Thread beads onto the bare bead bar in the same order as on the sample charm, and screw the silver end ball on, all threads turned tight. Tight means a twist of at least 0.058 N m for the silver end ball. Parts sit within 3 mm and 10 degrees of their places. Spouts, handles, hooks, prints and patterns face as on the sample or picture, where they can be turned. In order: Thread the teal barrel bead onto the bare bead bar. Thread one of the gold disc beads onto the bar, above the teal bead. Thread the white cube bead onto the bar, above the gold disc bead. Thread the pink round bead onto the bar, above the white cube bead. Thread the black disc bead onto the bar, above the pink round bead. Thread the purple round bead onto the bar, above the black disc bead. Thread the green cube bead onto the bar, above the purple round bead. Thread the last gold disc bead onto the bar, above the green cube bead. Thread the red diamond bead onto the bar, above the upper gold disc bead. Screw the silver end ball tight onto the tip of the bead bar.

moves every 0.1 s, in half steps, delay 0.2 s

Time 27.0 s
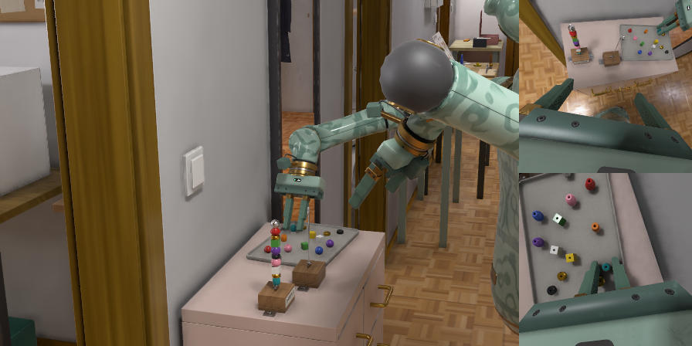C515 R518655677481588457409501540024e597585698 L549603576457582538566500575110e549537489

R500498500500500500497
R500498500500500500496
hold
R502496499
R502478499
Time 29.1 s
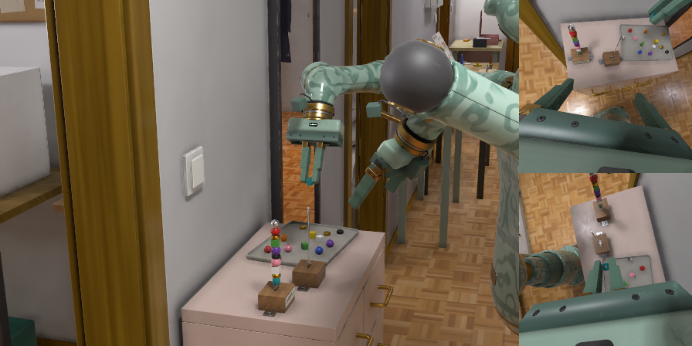C515 R524611624485589456406501534013e589567694 L549603576457582538566500575110e549537489

R504512473
R503510491
hold
hold
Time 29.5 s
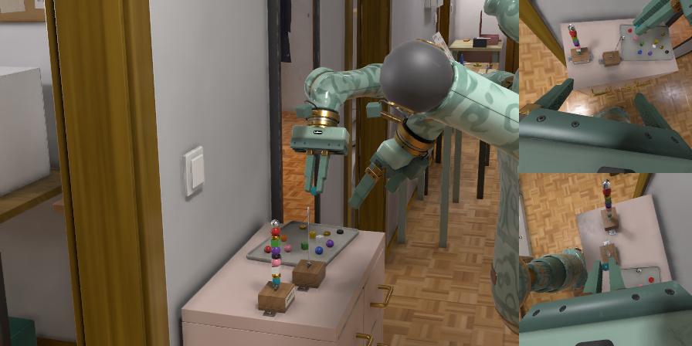C515 R526613612485588456405500533013e584567689 L549603576457582538566500575110e549537489

hold
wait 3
R495498489
R490500478
R488502467
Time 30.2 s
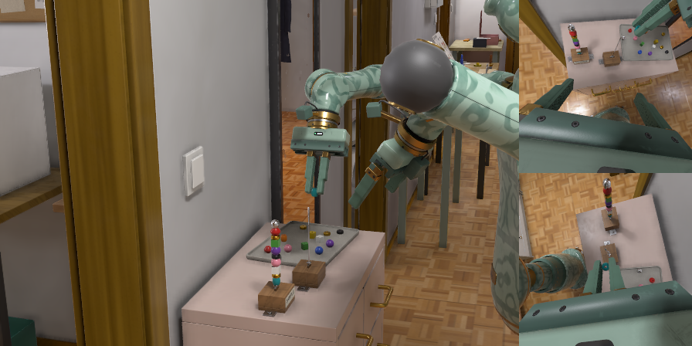C515 R526613612485588456405500533013e584568689 L549603576457582538566500575110e549537489

R486502464500498500500
R489504473
R494506484
R498504494
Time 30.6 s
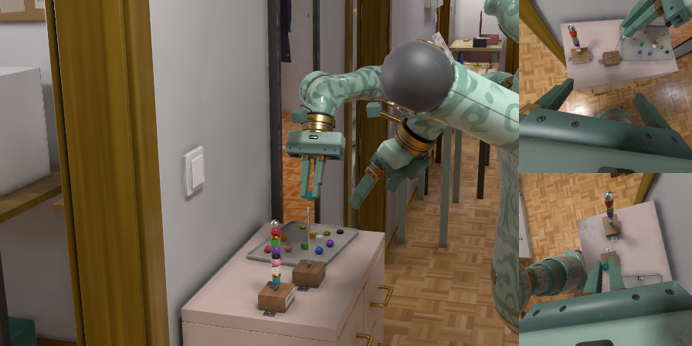C515 R523614605486588456405501532013e579568685 L549603576457582538566500575110e549537489

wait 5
R503498501
hold
hold
hold
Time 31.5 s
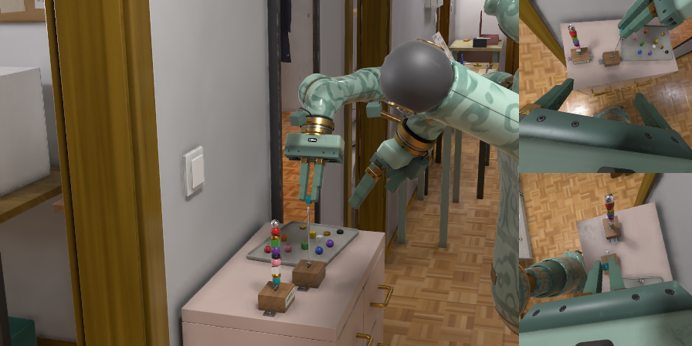C515 R522614604485588455405500532013e578568684 L549603576457582538566500575110e549537489

hold
R500502500
R500504500
R502508499
R502510499
R502510499
R500508500
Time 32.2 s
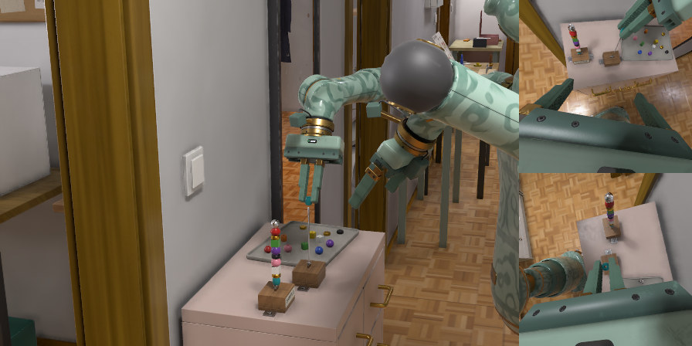C515 R522615604485588455405500532013e578569684 L549603576457582538566500575110e549537489

hold
hold
hold
R502520499
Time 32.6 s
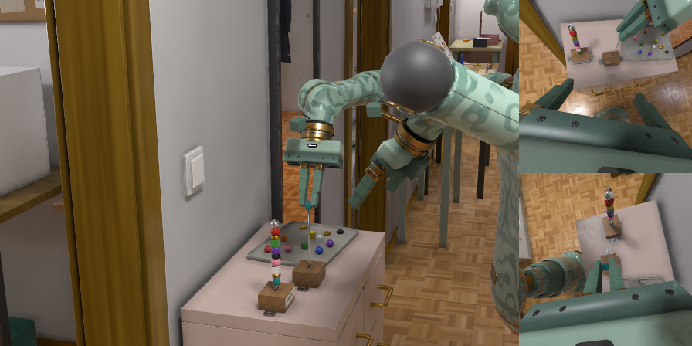C515 R522617604486588455405500532013e577570684 L549603576457582538566500575110e549537489

R502544499
R500568500
R501582502
R503586501
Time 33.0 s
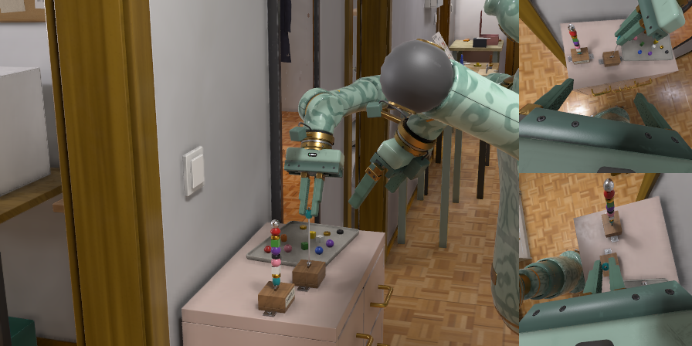C515 R522624604486588455405500532013e577572683 L549603576457582538566500575110e549537489

R502578499
R500558500
R500536500500500500511
R501516502
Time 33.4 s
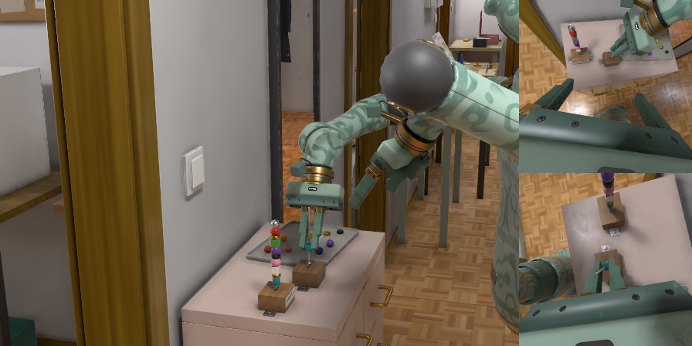C515 R522640604486588455405501532013e577581683 L549603576457582538566500575110e549537489

hold
hold
R501498502
R506496516
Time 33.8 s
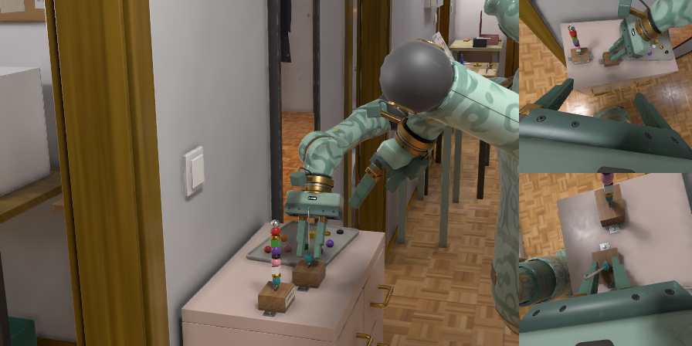C515 R522645604486588455405501531024e578584682 L549603576457582538566500575110e549537489

R514494536500500500503
R520492563
R526492586
R525494596
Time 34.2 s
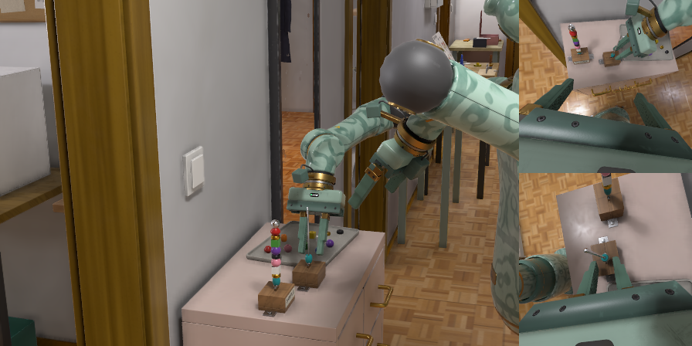C515 R524644608486588455405501532027e580584685 L548603576457582538566500575110e549537489

R524498597
R521500597
R520500599
R520500599
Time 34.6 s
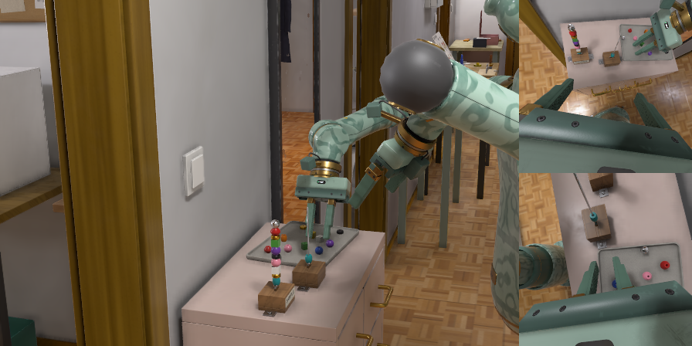C515 R529643630486588455405501532027e593582696 L549603576457582538566500575110e549537489

R522500598503500501500
R522502598e552482523
R520504595e543488517
R517512580e534500511
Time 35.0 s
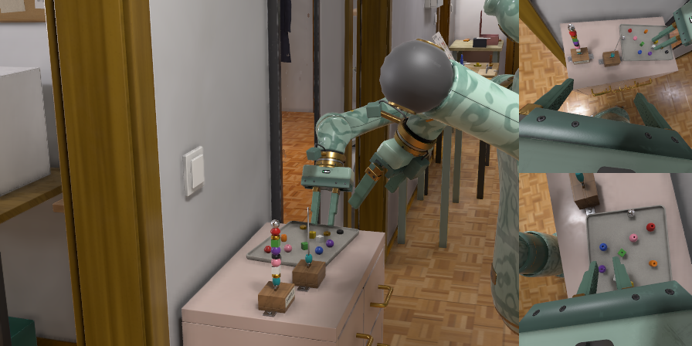C515 R534643652485588456405500532027e606580703 L549603576457582538566500575110e549537489

R515520562e522502507
R510524537
R502520513
R499512503
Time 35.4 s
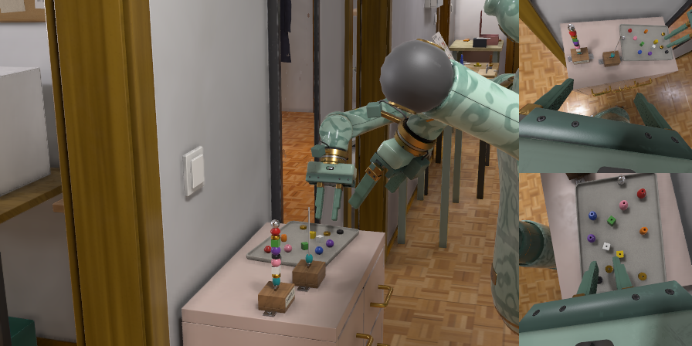C515 R537646668485588455405500532027e613579706 L549603576457582538566500575110e549537489

R502504499
hold
hold
hold
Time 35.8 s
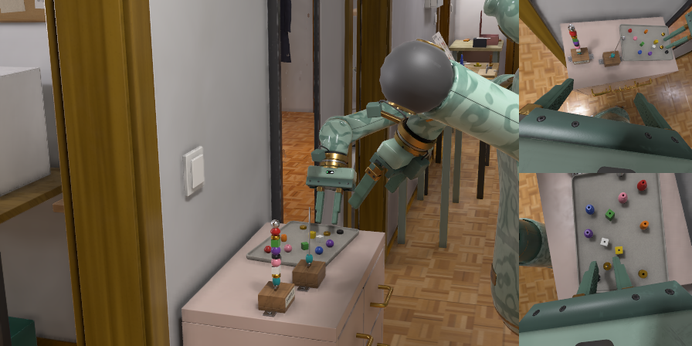C515 R537649668485588456405500532027e613580706 L549603576457582538566500575110e549537489

hold
hold
hold
R501514497
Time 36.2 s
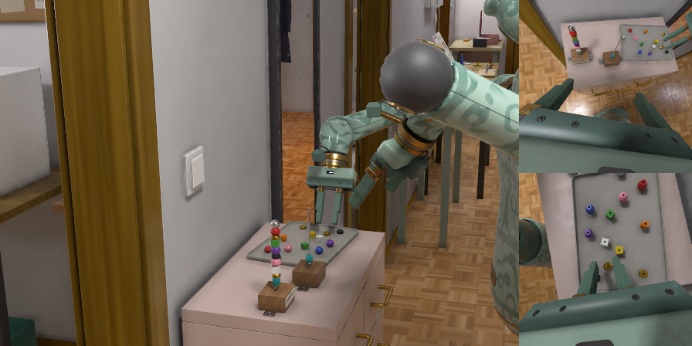C515 R537649668485588456405500532027e613580706 L549603576457582538566500575110e549537489

R501526497
R502528499
R502522499
hold
